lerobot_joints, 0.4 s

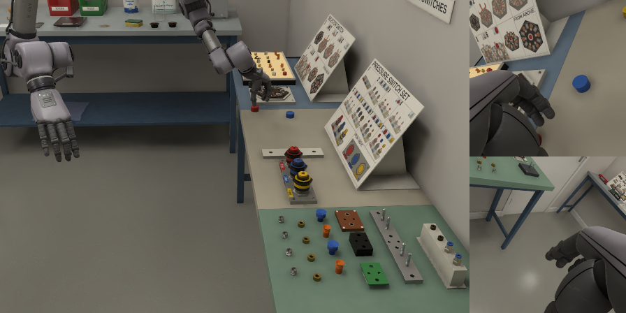R joints -22 12 135 7 -76 9, 350 -300 213, 0 0 -100, 100 0 0, 96, tips 15 -12 123, 26 105 124, 5 106 125, -16 106 122, -40 102 103. L joints -45 23 114 -16 -86 124, 116 473 81, 1 0 -100, 28 -96 0, 50, tips 15 -14 124, 23 -79 126, 5 -79 125, -11 -40 66, -27 -38 59. Torso joints 694. Base. Camera 1472 -542 781, -73 48 -49, 55 84 1
{"right_j1.pos": -21.6, "right_j2.pos": 12.0, "right_j3.pos": 135.0, "right_j4.pos": 6.6, "right_j5.pos": -76.0, "right_j6.pos": 8.7, "right_grip.pos": 100, "right_thumb_x.pos": 15.0, "right_thumb_y.pos": -12.1, "right_thumb_z.pos": 123.0, "right_index_x.pos": 25.9, "right_index_y.pos": 105.5, "right_index_z.pos": 124.4, "right_middle_x.pos": 5.0, "right_middle_y.pos": 106.4, "right_middle_z.pos": 125.3, "right_ring_x.pos": -16.1, "right_ring_y.pos": 106.3, "right_ring_z.pos": 121.7, "right_little_x.pos": -39.7, "right_little_y.pos": 102.1, "right_little_z.pos": 103.2, "left_j1.pos": -44.9, "left_j2.pos": 22.5, "left_j3.pos": 113.6, "left_j4.pos": -15.9, "left_j5.pos": -86.1, "left_j6.pos": 124.0, "left_grip.pos": 53, "left_thumb_x.pos": 15.3, "left_thumb_y.pos": -13.9, "left_thumb_z.pos": 124.2, "left_index_x.pos": 23.4, "left_index_y.pos": -79.4, "left_index_z.pos": 125.8, "left_middle_x.pos": 5.0, "left_middle_y.pos": -79.2, "left_middle_z.pos": 125.4, "left_ring_x.pos": -11.3, "left_ring_y.pos": -39.9, "left_ring_z.pos": 66.2, "left_little_x.pos": -27.1, "left_little_y.pos": -37.7, "left_little_z.pos": 59.3, "t1.pos": 693.7, "forward.pos": 0.0, "left.pos": 0.0, "turn_left.pos": 0.0}

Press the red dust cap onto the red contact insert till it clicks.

{"right_j1.pos": -21.5, "right_j2.pos": 12.0, "right_j3.pos": 135.0, "right_j4.pos": 6.5, "right_j5.pos": -76.0, "right_j6.pos": 8.6, "right_grip.pos": 100, "right_thumb_x.pos": 15.0, "right_thumb_y.pos": -12.0, "right_thumb_z.pos": 123.1, "right_index_x.pos": 25.9, "right_index_y.pos": 105.4, "right_index_z.pos": 124.4, "right_middle_x.pos": 5.0, "right_middle_y.pos": 106.3, "right_middle_z.pos": 125.3, "right_ring_x.pos": -16.1, "right_ring_y.pos": 106.2, "right_ring_z.pos": 121.8, "right_little_x.pos": -39.7, "right_little_y.pos": 102.0, "right_little_z.pos": 103.2, "left_j1.pos": -52.0, "left_j2.pos": 29.6, "left_j3.pos": 109.4, "left_j4.pos": -3.7, "left_j5.pos": -84.5, "left_j6.pos": 144.5, "left_grip.pos": 52, "left_thumb_x.pos": 15.4, "left_thumb_y.pos": -14.0, "left_thumb_z.pos": 124.2, "left_index_x.pos": 23.3, "left_index_y.pos": -79.5, "left_index_z.pos": 125.8, "left_middle_x.pos": 5.0, "left_middle_y.pos": -78.7, "left_middle_z.pos": 125.0, "left_ring_x.pos": -11.5, "left_ring_y.pos": -39.9, "left_ring_z.pos": 65.7, "left_little_x.pos": -27.4, "left_little_y.pos": -37.7, "left_little_z.pos": 58.7, "t1.pos": 693.6, "forward.pos": -0.1, "left.pos": 0.0, "turn_left.pos": 0.0}
